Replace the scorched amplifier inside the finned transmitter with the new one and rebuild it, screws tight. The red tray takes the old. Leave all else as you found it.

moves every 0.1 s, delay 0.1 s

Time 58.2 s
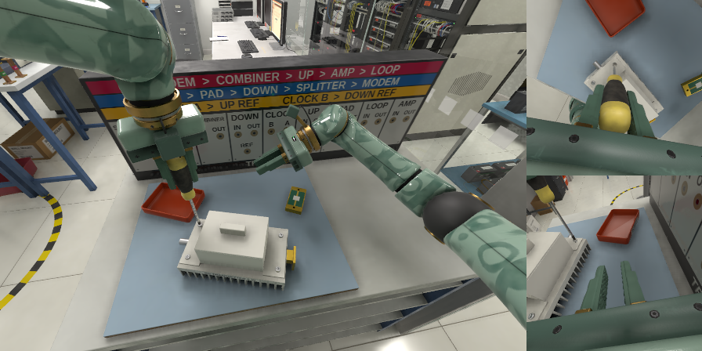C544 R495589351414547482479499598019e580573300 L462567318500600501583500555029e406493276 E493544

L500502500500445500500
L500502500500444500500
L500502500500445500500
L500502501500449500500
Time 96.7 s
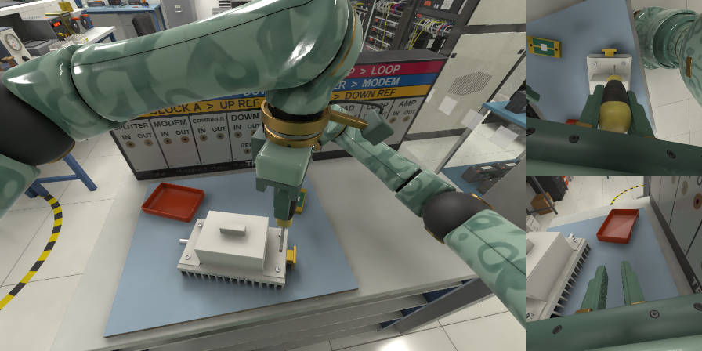C544 R495590351414547482479499598019e581573300 L507562300500600499465500406029e437526297 E493544

L500500493500555500500e501506501
L499500493500555500500e498496499
L499500494500555499500e498496499
L499501496500555499500e499502500
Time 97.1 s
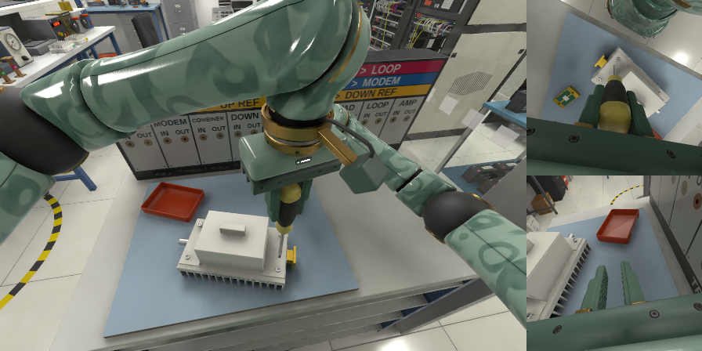C544 R495589351414547482479499598019e581573300 L507562296500600500404500473029e438528297 E493544

L500502498500556499500e500505501
L500501498500555499500e500504501
L500501497500555500500e500501500
L499501497500555500500e499501500
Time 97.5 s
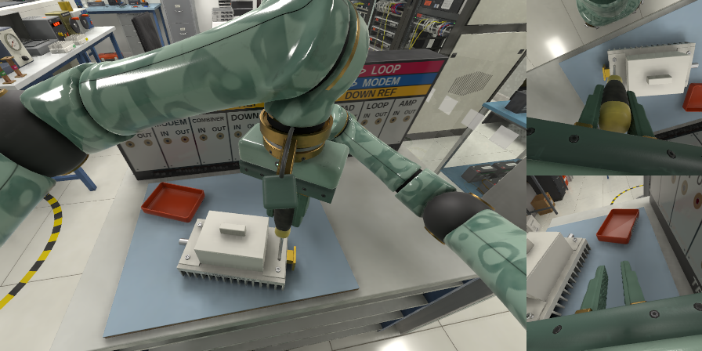C544 R495589351414547482479499598019e581573300 L507563295500600500410500544029e437530297 E493544

L499502497500555499500e499501500
L499502498500555499500e499503500
L499501499500556499500e500503500
L500502498500556500500e500502500
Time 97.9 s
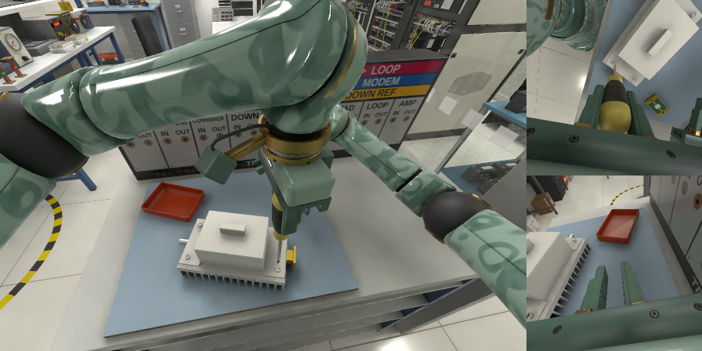C544 R495589351414547482479499598019e581573300 L506564295500600500482500598029e437531297 E493544

L499502498500556500500
L499501498500556500500
L499502498500555499500
L500502498500551499500
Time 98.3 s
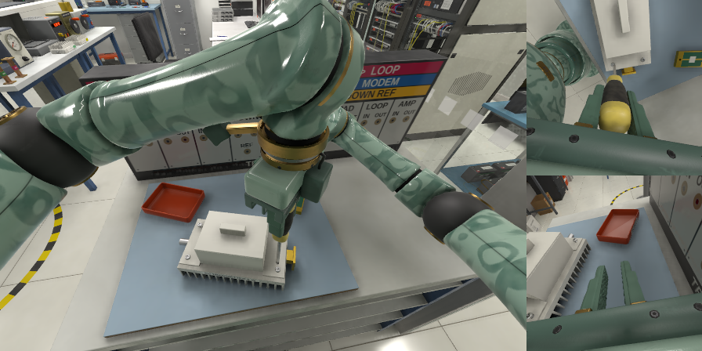C544 R495590351414547482479499598019e580573300 L506565294500600500561500579029e438535298 E493544

L500500499500532500500
L500499499
L500499499500502500500
hold
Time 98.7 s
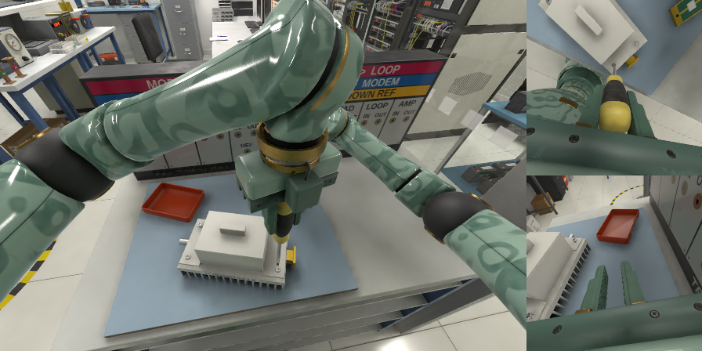C544 R495590351414547482479499598019e580573300 L506566294500600500591500541029e440540298 E493544

hold
L500503497501500501500
L501506496
L501507497
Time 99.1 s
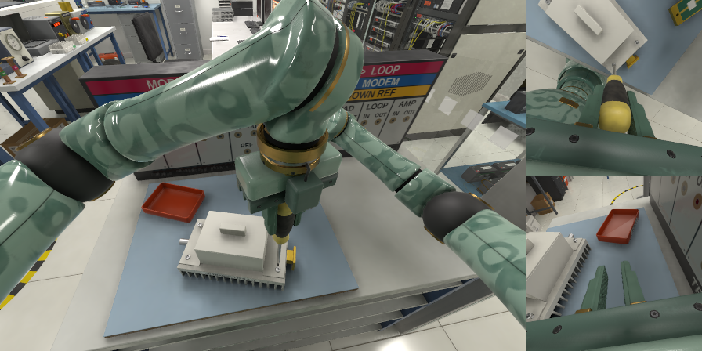C544 R495590351414547482479499598019e580573300 L506566294500600500592500540029e440541298 E493544

L500506498
L500504499
hold
hold
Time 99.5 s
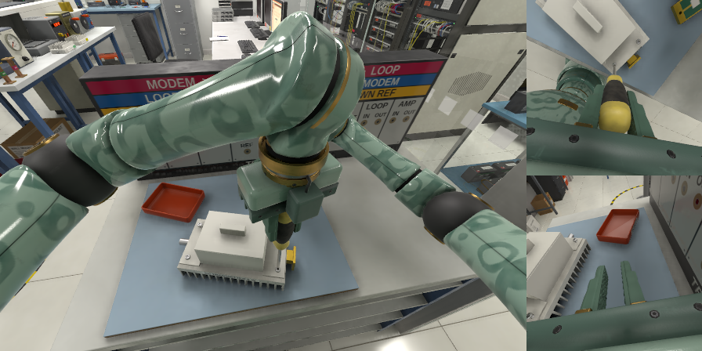C544 R495590351414547482479499598019e580573300 L506568293500600500592500540029e440543298 E493544

hold
L499503500500491500500
L499503500500480500500
L500503500500465500500e496494501
L500503500500452501500
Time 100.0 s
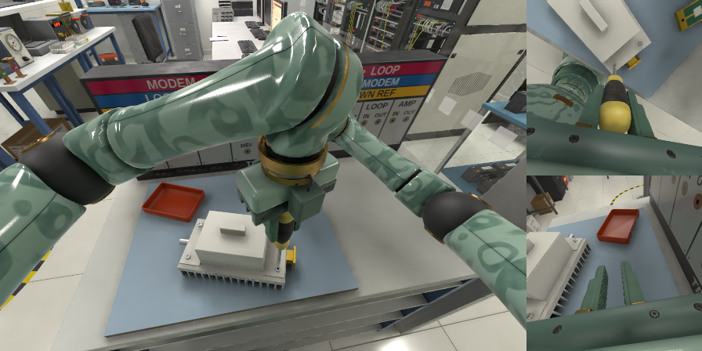C544 R495590351414547482479499598019e581573301 L506568293500600500585499552029e440542298 E493544

L500503500500445501500
L500503500500444501500
L499503500500444501500e494477498
L499502500500444501500
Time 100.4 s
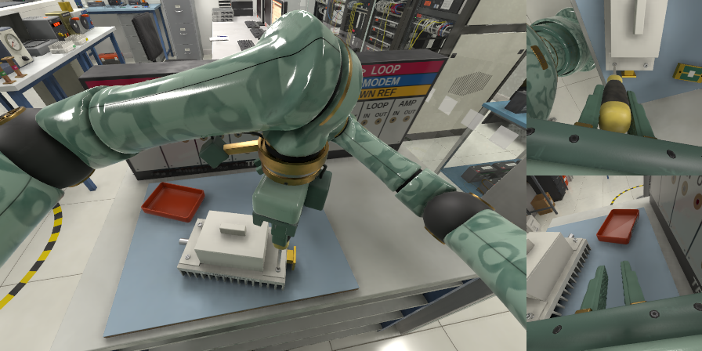C544 R495589351414547482479499598019e581573300 L506568293501600500526500597029e437533298 E493544

L499502499500444502500
L499502499500444502500
L499502499499444502500e499474495
L499503499499445502500
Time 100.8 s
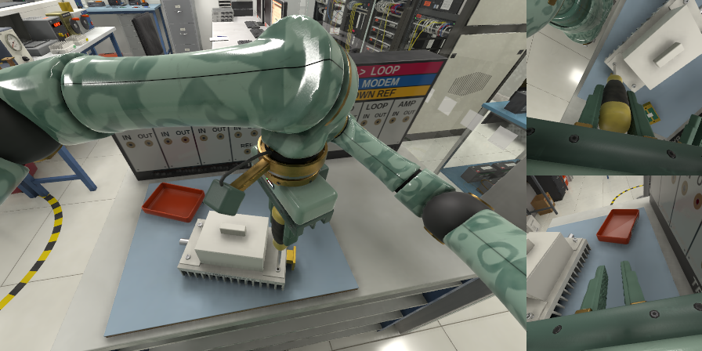C544 R495590351414547482479499598019e580573300 L506569293501600501446500584029e434522296 E493544

L499503499499445501500
L498503499499444501500
L499503498499444501500
L499503498499444501500
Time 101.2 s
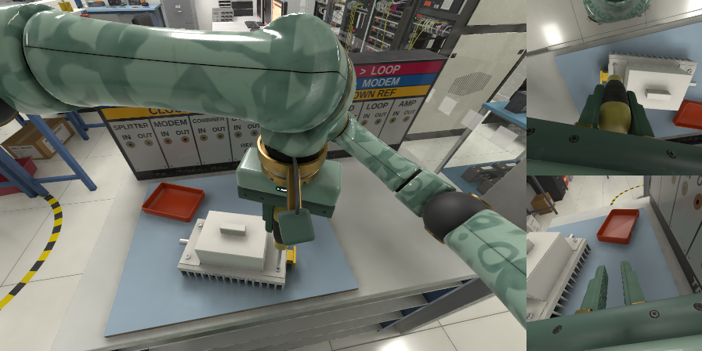C544 R495590351414547482479499598019e581573300 L506568293501600502402501517029e434511293 E493544

L499503498499444501500
L499503499499444501500
L499503499499444501500
L500503498499444501500
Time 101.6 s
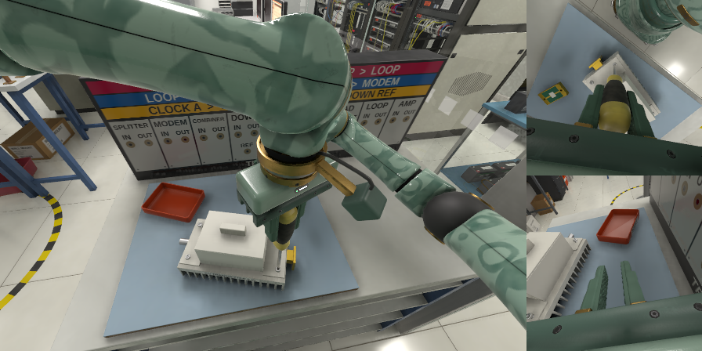C544 R495590351414547482479499598019e581573300 L506568293500600502421501439029e435499288 E493544

L500503498499444501500e513473482
L499503499499445500500
L499503499500444500500e511482485
L500503499500444501500e507492493
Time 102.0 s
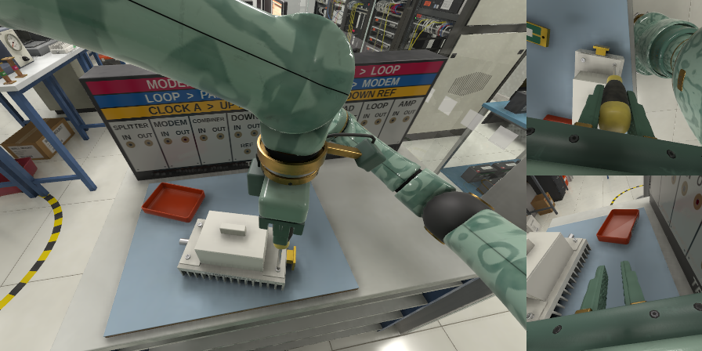C544 R495590351414547482479499598019e580573300 L506568293500600501491501400029e439488281 E493544

L500502499500444501500e504498498
L499502499500444500500e502499499
L499502499500445500500e500501501
L500502499500444500500e500502502
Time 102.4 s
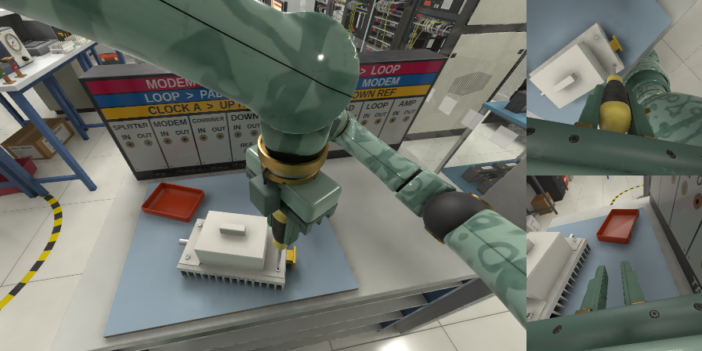C544 R495589351414547482479499598019e580573300 L506568293500600501567501426029e441485278 E493544

L500502500500444501500e502501501
L500502500500445500500e502500500
L499502500500445500500e500502502
L499502500500444500500e500502502
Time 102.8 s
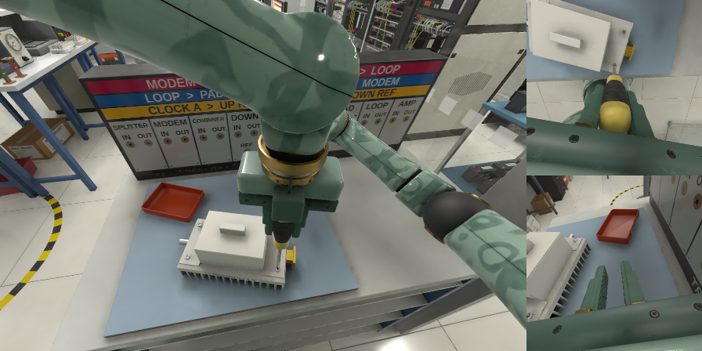C544 R495589351414547482479499598019e580573300 L506568293500600500599500489029e441485278 E493544

L499502500500444501500e505496496
L499502500500444501500
L499502499501444501500
L499502499501449502500
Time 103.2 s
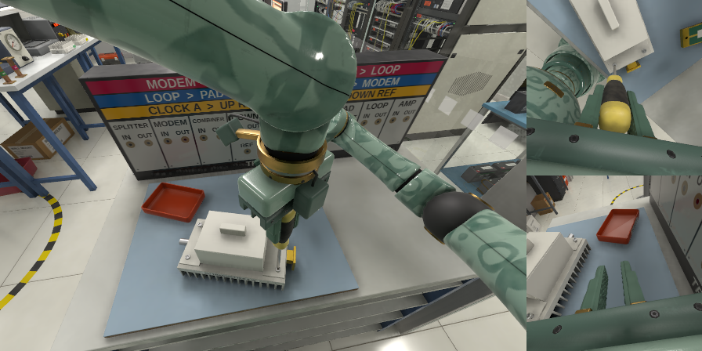C544 R495590351414547482479499598019e580573300 L506568293501600500568500574029e442483276 E493544

L500502500500468502500
L499502500500488501500
hold
hold
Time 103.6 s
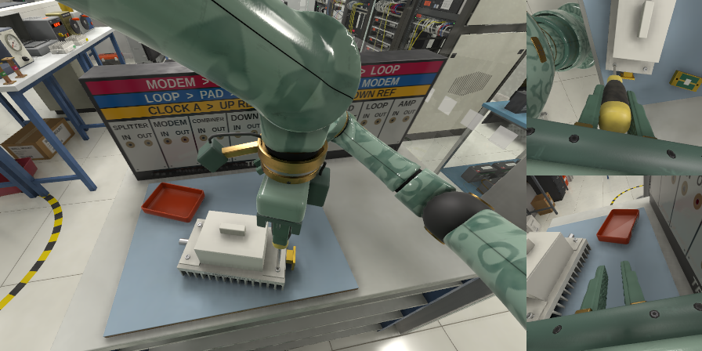C544 R495590351414547482479499598019e580573300 L506568293500600500525500597029e447478270 E493544

L499498500500505501500
L499494500500513502500
L499494499500530501500
L500497499500546500500
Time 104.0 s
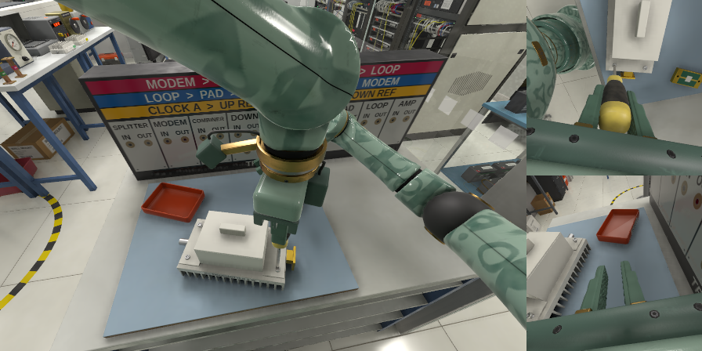C544 R495590351414547482479499598019e580573300 L506568293500600500530500595029e446478270 E493544

L500499499500554500500
L500499500500555500500
L500499500499555500500
L499500499499555500500
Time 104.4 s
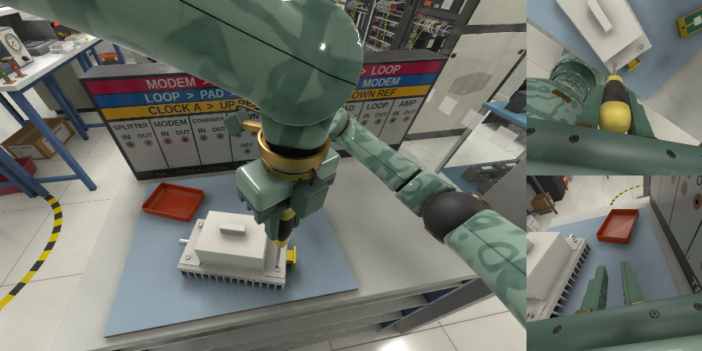C544 R495590351414547482479499598019e581573300 L506566293499600501589500546029e440487279 E493544

L499500499500555500500
L500500500500556500500
L500499500499556500500
L500500500499555500500
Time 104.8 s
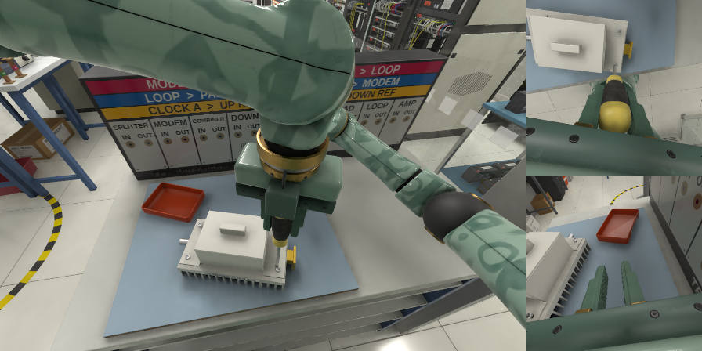C544 R495590351414547482479499598019e581573300 L506566293499600501593501464029e435498287 E493544

L499500500500555500500
L499500499500556500500
L500499499500556500500
L500499500500556500500
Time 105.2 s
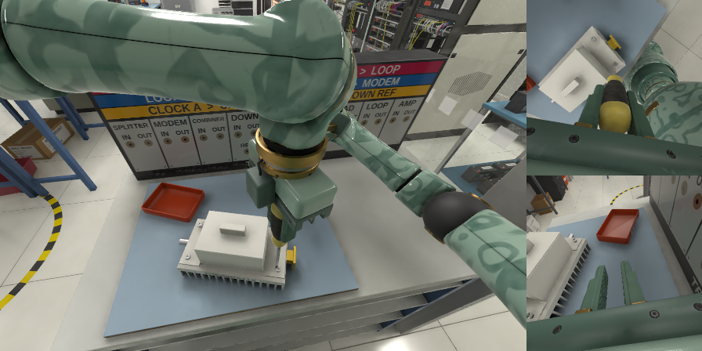C544 R495590351414547482479499598019e581573300 L505566293499600501536501407029e433510293 E493544

L500500500499555500500e502528508
L500500499499555500500
L500500499500555500500e504529506
L500500499500555500500
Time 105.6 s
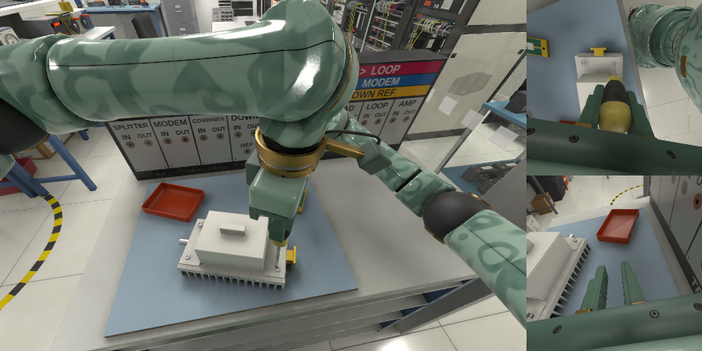C544 R495590351414547482479499598019e581573300 L505566293500600500455500411029e434521296 E493544

L500499500500555500500
L500499500500556500500
L500500499500555500500e502510501
L500500499500555500500e500500500
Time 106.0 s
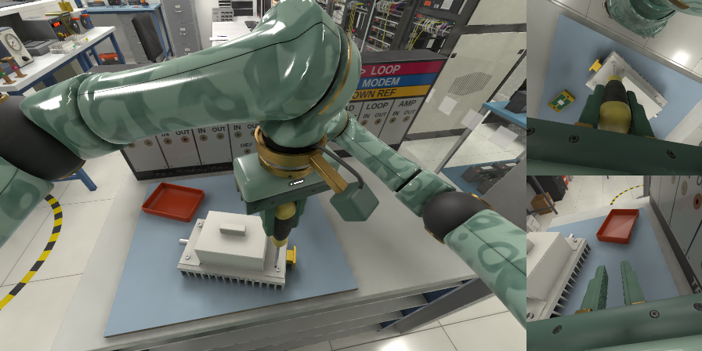C544 R495590351414547482479499598019e580573300 L505566293499600500403500474029e436532298 E493544

L500499499500556500500e499497500
L500499499500555500500e499499500
L500500500499555500500e499501500
L500499500499555500500e499502500
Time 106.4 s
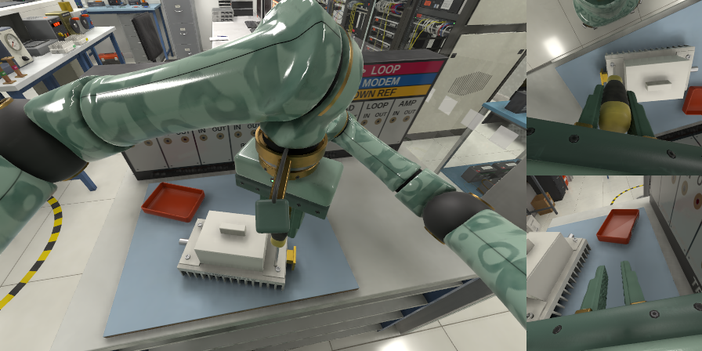C544 R495589351414547482479499598019e581573300 L505566293499600501411499545029e436532298 E493544

L499499499500556499500e499499500
L499499499500556499500e498498500
L499500499500556500500e500500500
L500499499500551500500e502505500
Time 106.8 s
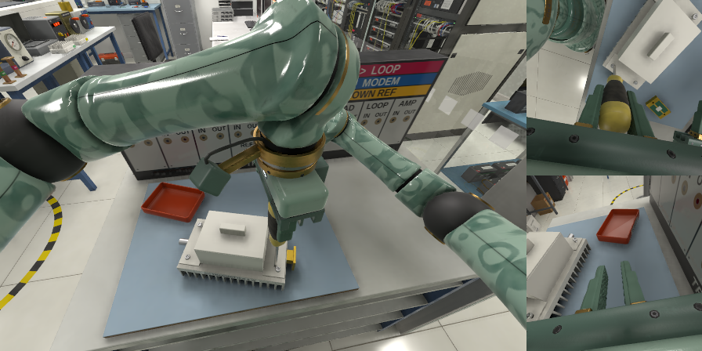C544 R495589351414547482479499598019e581573300 L505566293500600501484499599029e436532298 E493544

L500499499500532500500
L500500500500512500500
hold
hold
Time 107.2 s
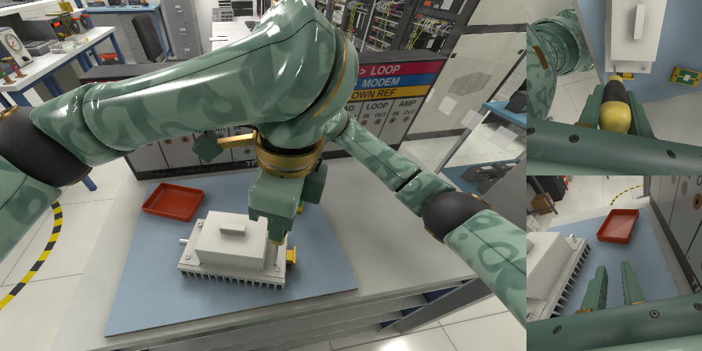C544 R495590351414547482479499598019e580573300 L505567294500600501533499594029e436534298 E493544

L503499498
L505500497499500500500
L504502498
L501504499
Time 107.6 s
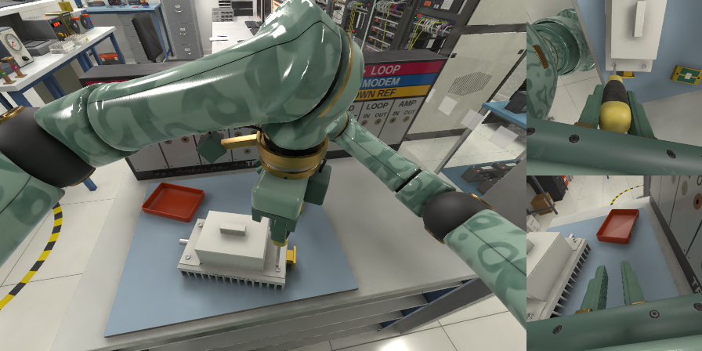C544 R495590351414547482479499598019e580573300 L506567293500600500533500594029e437534298 E493544

L499504499500498500500
L499503499500495500500
L500502499500490501500
L500501499500484501500
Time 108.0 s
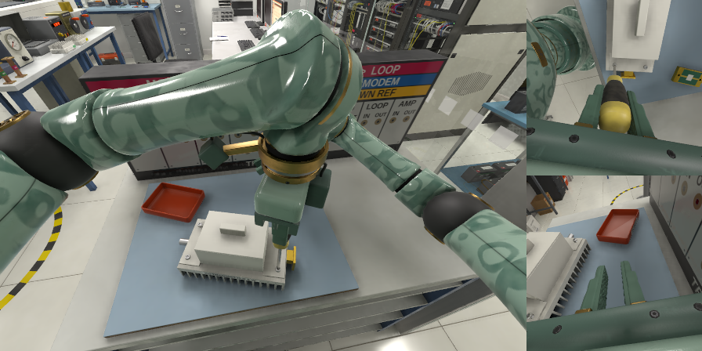C544 R495590351414547482479499598019e580573300 L506568293500600500531500595029e437535298 E493544

L500501499500468501500
L499501499500453501500
L499501499500446501500
L499501499500445501500
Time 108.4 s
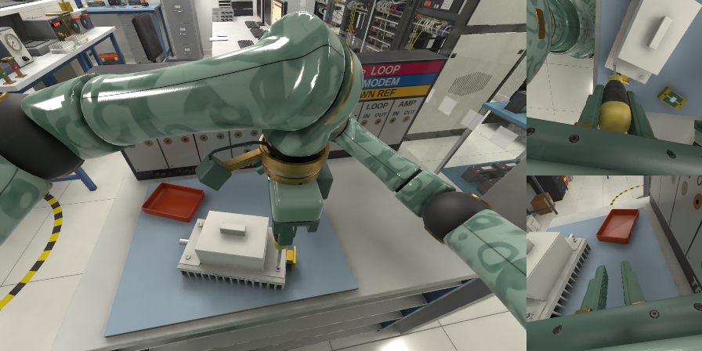C544 R495590351414547482479499598019e581573300 L506568293500600500485500599029e436529297 E493544

L499501499499445501500e498474495
L499501499499444502500
L500501499499444502500
L499501499499444501500
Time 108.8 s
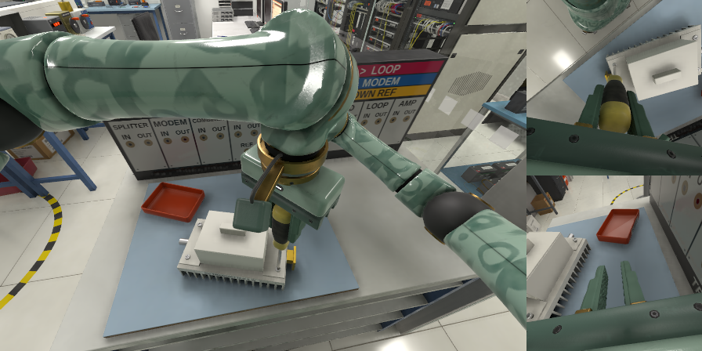C544 R495589351414547482479499598019e581573300 L506568293501600501417500556029e434517295 E493544

L499501498499445501500
L499501498499445501500
L500501498499445501500
L500501498499445501500
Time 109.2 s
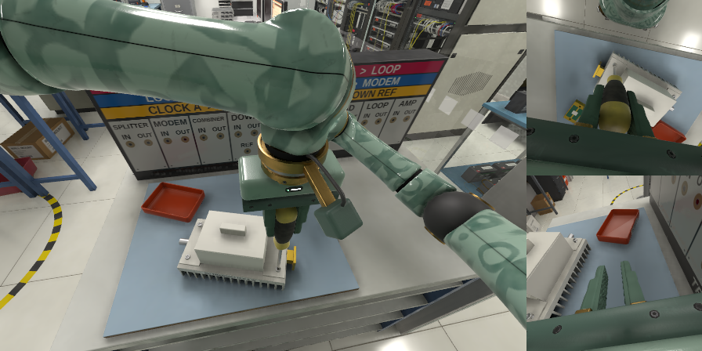C544 R495589351414547482479499598019e581573300 L506568293501600501403501476029e434505291 E493544

L500501498499445501500
L500501498499445501500
L500501499499445501500
L500501499499445501500
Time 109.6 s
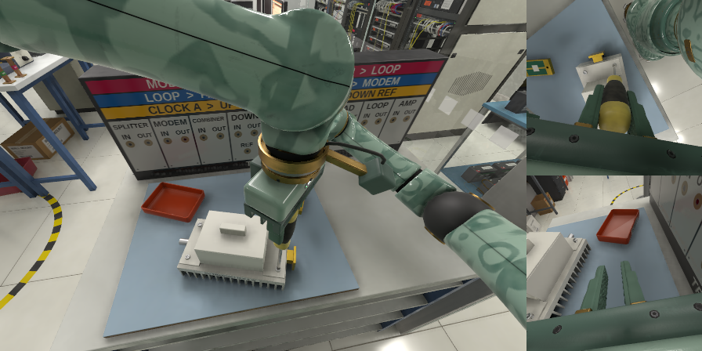C544 R495589351414547482479499598019e581573300 L506568293500600501452501413029e437493284 E493544

L499501499499445501500
L499501498500445501500e507489491
L500501498500445501500e502498499
L500501499500446501500e501501501
